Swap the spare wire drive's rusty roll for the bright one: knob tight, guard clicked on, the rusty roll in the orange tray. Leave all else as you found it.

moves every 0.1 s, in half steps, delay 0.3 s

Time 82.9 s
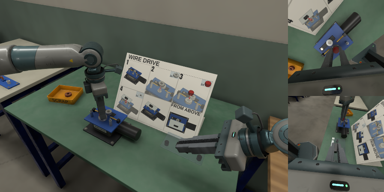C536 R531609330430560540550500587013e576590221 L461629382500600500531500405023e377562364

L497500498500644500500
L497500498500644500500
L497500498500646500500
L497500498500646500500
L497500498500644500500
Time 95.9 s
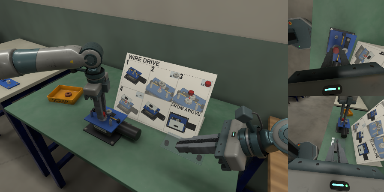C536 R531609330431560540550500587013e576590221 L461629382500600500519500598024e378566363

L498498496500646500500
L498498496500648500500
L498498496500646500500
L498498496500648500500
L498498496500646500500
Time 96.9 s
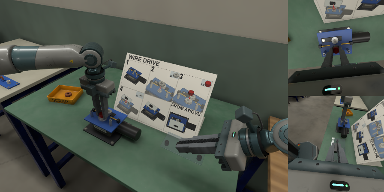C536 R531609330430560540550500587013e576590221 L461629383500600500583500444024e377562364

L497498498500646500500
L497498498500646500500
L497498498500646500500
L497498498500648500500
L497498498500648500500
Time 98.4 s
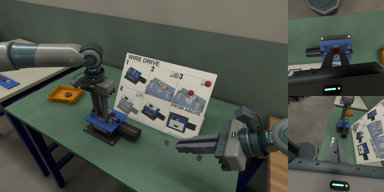C536 R531609330431560540550500587013e576590221 L461629382500600500415500553024e377559364

hold
hold
hold
hold
L498498499500454500510
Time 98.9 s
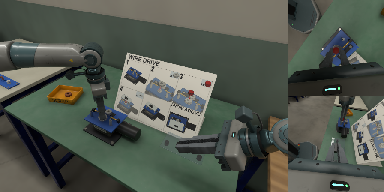C536 R531609330430560540550500587013e576590221 L461629382500600500465500594024e377558364

L498498499500408500500
L497498498500370500500
L497498498500356500500
L497498498500354500500
L497498498500352500500
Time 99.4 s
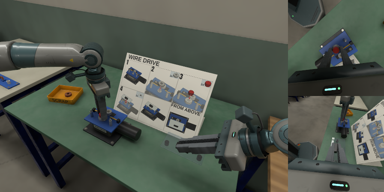C536 R531609330430560540550500587013e576590221 L461629383500600499440500580034e378558364

L497498498500354500500
L498498496500354500500
L499498497500354500500
L499498497500352500500
L498498499500352500500
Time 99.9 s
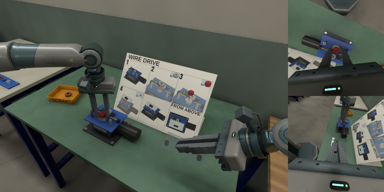C536 R531609330431560540550500587013e576590221 L461629382500600499400500490034e377559364

L497498498500352500500
L497498498500354500500
L497498498500354500500
L498498499500354500500e504516498
L498498499502354501500
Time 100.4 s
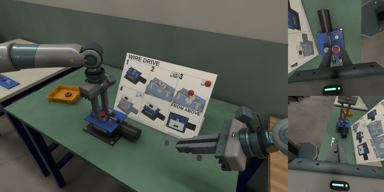C536 R531609330430560540550500587013e576590221 L461629382500600499458500409034e377560364

L498498499500352500500
L497498498502352501500
L497498498500352500500
L498498496500354500500
L497498498500354500500
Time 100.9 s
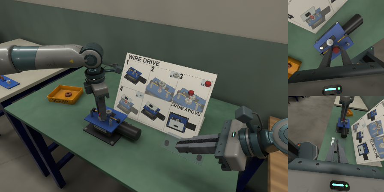C536 R531609330431560540550500587013e576590221 L461629382500600500556500417034e377562364

L498498499500354500500
L498498499500354500500
L498498499500352500500
L497498498502352501500
L497498498500352500500
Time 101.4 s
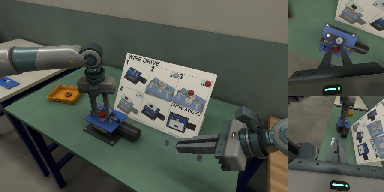C536 R531609330430560540550500587013e576590221 L461629382500600500600500506034e377563364

L498498496500354500500
L498498496500362500500
L498498499500400500500
L498498499500444500500
hold
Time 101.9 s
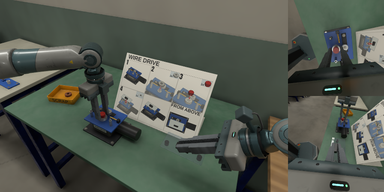C536 R531609330430560540550500587013e576590221 L461629382500600500545500589034e377565363

L497498498500494500466
hold
hold
hold
L497498498500508500500
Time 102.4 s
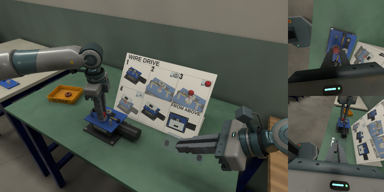C536 R531609330430560540550500587013e576590221 L461629382500600500512500599024e377566363

L497498498500546500500
L497498498500592500500
L497498498500626500500
L497498498500642500500
L497498498500646500500
L497498498500646500500
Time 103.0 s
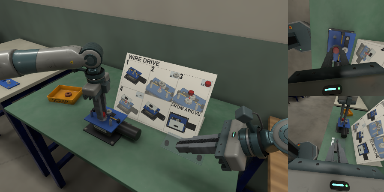C536 R531609330431560540550500587013e576590221 L461629382500600500532500595023e377566363

L497498498500646500500
L497498498500646500500
L497498498500648500500
L497498498500648500500
L497498498500646500500
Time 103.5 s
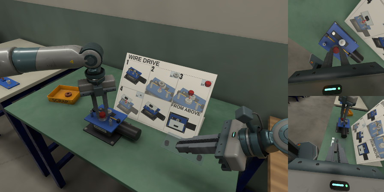C536 R531609330430560540550500587013e576590221 L461629383500600500597500523023e377564364

L497498498500646500500
L497498498500646500500
L497498498500648500500
L497498498500648500500
L497498498500646500500
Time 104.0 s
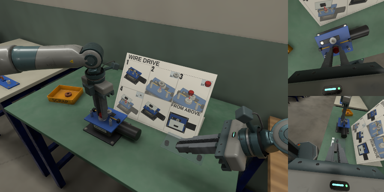C536 R531609330430560540550500587013e576590221 L461629382500600500570500428023e377562364

L497498498500646500500
L497498498500646500500
L497498498500648500500
L497498498500648500500
L497498498500646500500
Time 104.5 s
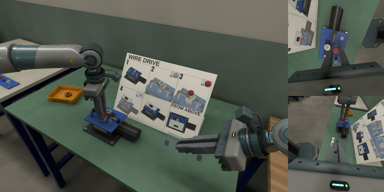C536 R531609330430560540550500587013e576590221 L461629382500600500474500403023e377560364

L497498498500646500500
L497498498500646500500
L497498498500648500500
L497498498500648500500
L497498498502648501500
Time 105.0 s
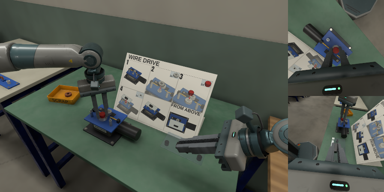C536 R531609330430560540550500587013e576590221 L461629382500600500404500473023e377559364

L497498498502646501500
L497498498502638501500
L497498498502600501500
L497498498502556501500
hold
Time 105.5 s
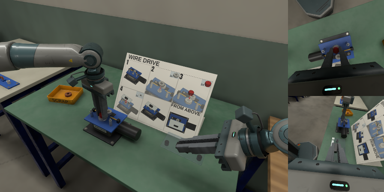C536 R531609330430560540550500587013e576590221 L461630382500600500428500569023e377559364

hold
hold
hold
L497498498500456500510
L497498498500410500500
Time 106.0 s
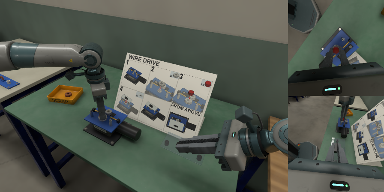C536 R531609330430560540550500587013e576590221 L461630382500600500464500593023e377558364

L498496499500374500500
L498496499500362500500
L499498497500358500500
L498498499500356500500
L497498498500356500500
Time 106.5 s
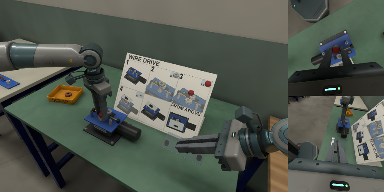C536 R531609330431560540550500587013e576590221 L460629382500600500426500567033e377559364

L497498498500358500500
L497498498500358500500
L498498499500358500500
L498498499500356500500
L499498497500356500500
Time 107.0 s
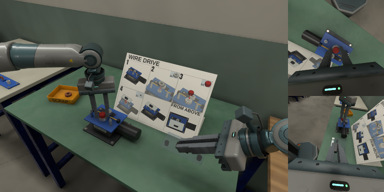C536 R531609330430560540550500587013e576590221 L460629382500600500404500473033e377559364

L498498496500356500500
L497498498501358498500
L497498498501358498500
L497498498501358498500
L498498499500356500500
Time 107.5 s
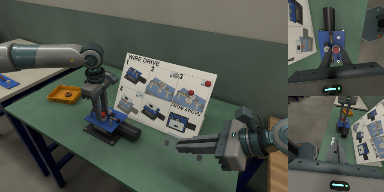C536 R531609330430560540550500587013e576590221 L461629382500600500472500404033e377560364

L498498499500356500500
L498498499500356500500
L497498498500358500500
L497498498500358500500e504518498
L497498498500358500500
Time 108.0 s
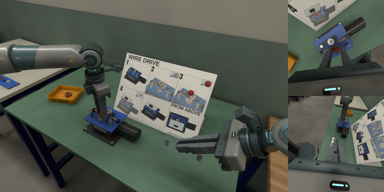C536 R531609330431560540550500587013e576590221 L461629382500600500566500425033e377561364

L499498497500356500500
L499498497500356500500
L498498499500356500500
L498498499500358500500
L497498498500358500500
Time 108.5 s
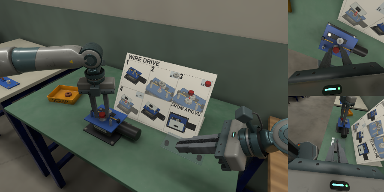C536 R531609330431560540550500587013e576590221 L461629382500600500599500516033e377564364

L497498498500364500500
L497498498500402500500
L497498498500446500500
hold
L497498498500496500466
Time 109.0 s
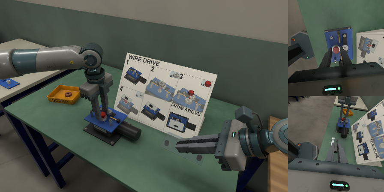C536 R531609330431560540550500587013e576590221 L461629382500600500541500591033e377566363

hold
L498498499500500500500
hold
hold
hold
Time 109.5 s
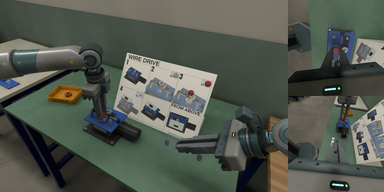C536 R531609330431560540550500587013e576590221 L461629382500600500527500596024e377566363

L498498496500544500500
L498498496500588500500
L498498496500624500500
L498498496500636500500
L498498496500638500500
L498498496500640500500
L498498496500640500500
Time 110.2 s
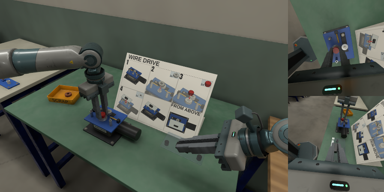C536 R531609330430560540550500587013e576590221 L461629383500600500567500574024e377565364

L498498496500640500500
L498498496500640500500
L498498496500640500500
L498498496500640500500
L498498496500640500500
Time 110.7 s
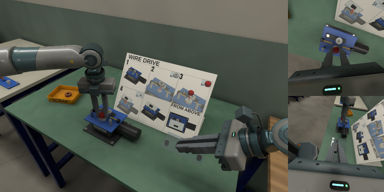C536 R531609330430560540550500587013e576590221 L461629383500600500599500485024e377563364

L497498498500640500500
L497498498500640500500
L497498498500640500500
L497498498500640500500
L497498498500640500500
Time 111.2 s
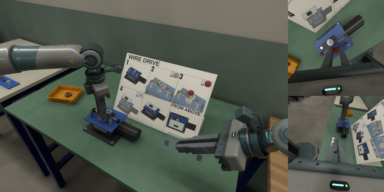C536 R531609330430560540550500587013e576590221 L461630383500600500542500409024e377562364

L497498498500640500500
L497498498500640500500
L497498498500642500500
L497498498500642500500
L498498496500642500500
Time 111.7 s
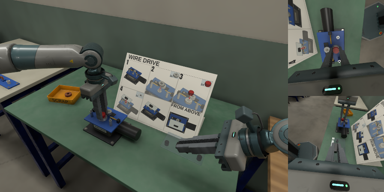C536 R531609330430560540550500587013e576590221 L461630382500600500448500415024e377560364

L498498496500642500500
L498498496500644500500
L497498498500644500500
L497498498500636500500
L498498499500598500500
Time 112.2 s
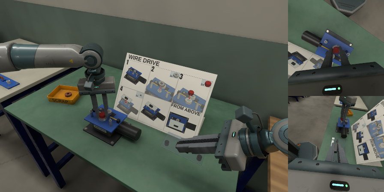C536 R531609330430560540550500587013e576590221 L461630382500600500400500495025e377559364

L498498499500556500500
hold
hold
hold
hold
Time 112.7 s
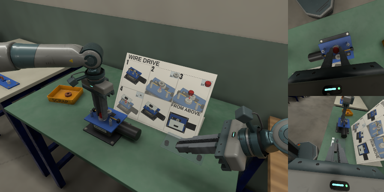C536 R531609330430560540550500587013e576590221 L461630382500600500421500562024e377559364

L497498498500504500515
hold
L497498498500502500500
hold
R489498503 L497488498
R477498512 L497472498
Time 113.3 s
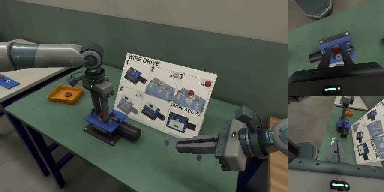C536 R531609330430560540550500587013e576590221 L461630382500600500423500564039e377559364

R457496525 L490454501499496497500
R434496540 L479442504496486495500
R412496552 L464444506492476490500
R395496565 L448454508488466488500
R385496571 L438468509485460486500
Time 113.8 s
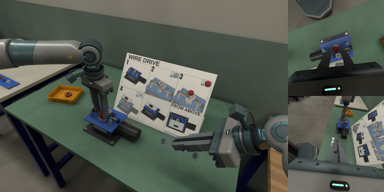C536 R527609333430560539550501587013e576589223 L460625383500600500422500563039e377557364

R380496575 L433478511483456485500
R379496577 L433484511483454485500
R379496577 L433486511483454485500
R379496577 L434486509484456484500
R379496577 L433486511484456484500
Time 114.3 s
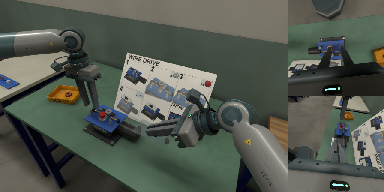C536 R506609347431560539550501587013e574595240 L450618385510599492410512541039e363555366

R379496577e430548628 L433484511484456484500
R380496575e425542625 L432486513483456485500
R383496574 L433486511483456485500
R385498571 L433486511483454485500
R394504564 L433486511484454484500
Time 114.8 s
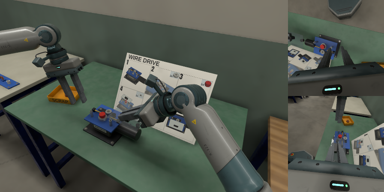C536 R482609363430560539550501587013e564606266 L436615388524596487404525509039e343559365

R408514556 L433486511484454484500
R429524544 L433486511484456484500
R453534528 L433484511483456485500
R475532515 L436486510483456485500
L436486510483456485500
